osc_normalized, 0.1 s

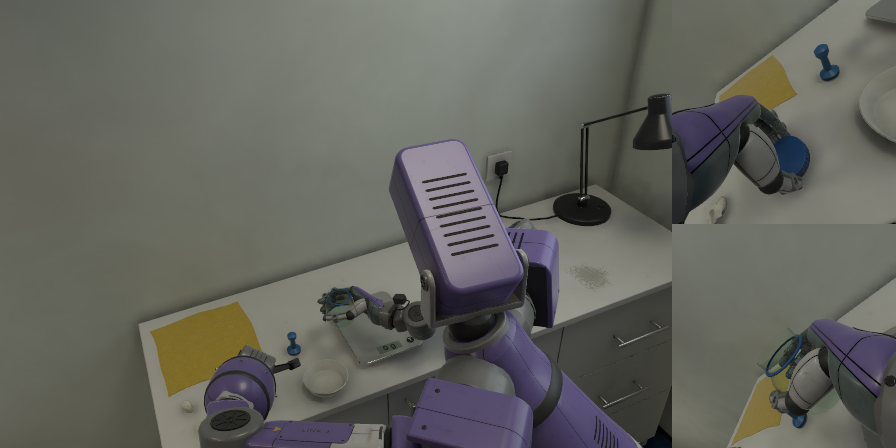R 476 -260 119, 81 57 -12, 58 -81 3, 30, tips 15 22 122, 20 73 124, 4 62 123, -12 68 120. L 559 -55 18, -1 0 -100, -75 66 0, 49, tips 15 -12 124, 24 -76 126, 6 -76 126, -10 -43 56. Camera -30 694 1078, 36 -75 -56, -92 -39 -7

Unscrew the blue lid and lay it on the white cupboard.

[0.000, 0.000, 0.000, 0.000, 0.000, 0.000, 0.70, 0.000, 0.000, 0.000, 0.000, 0.000, 0.000, 0.000, 0.000, 0.000, 0.000, 0.000, 0.000, 0.003, 0.001, -0.011, 0.000, 0.000, 0.000, 0.29, 0.000, 0.000, 0.000, 0.000, 0.000, 0.000, 0.000, 0.000, 0.000, 0.000, 0.000, 0.000]
